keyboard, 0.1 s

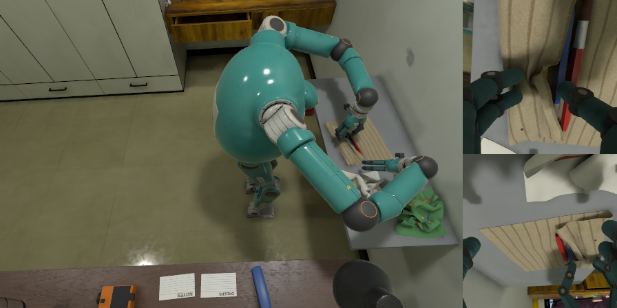R 561 938 517, -2 85 53, -100 -1 -2, 119, tips 0 -69 145, 12 68 147, -12 67 147. L 468 964 681, -1 100 -3, 97 1 24, 34, tips 0 26 145, 12 -25 147, -12 -25 146. Base. Camera 1840, -4 85 53, 100 5 0

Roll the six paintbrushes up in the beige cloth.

R> x1 L> f3
